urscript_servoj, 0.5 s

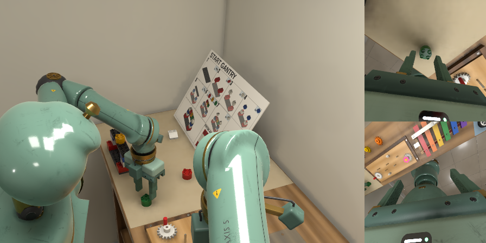R joints 138 27 -84 105 -99 126 -141, 403 -83 319, 0 0 -100, 0 -100 0, 110. L joints 90 106 -87 144 113 -97 113, 293 398 48, 0 0 -100, 71 -70 0, 44. Torso joints 213. Base. Camera 304 -441 821, 9 84 -54, 99 -10 1
servoj([2.4117, 0.4731, -1.4742, 1.8358, -1.7279, 2.2013, -2.4681]) # right
rq_move(0) # right
servoj([1.5729, 1.8546, -1.5166, 2.5062, 1.9750, -1.6869, 1.9682]) # left
rq_move(153) # left
set_torso([0.213])
set_base([0.000, 0.000, 0.0000])

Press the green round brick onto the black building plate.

servoj([1.5461, 1.8375, -1.5765, 2.4950, 1.8759, -1.6112, 1.9506]) # left
set_base([0.000, 0.000, -0.0001])
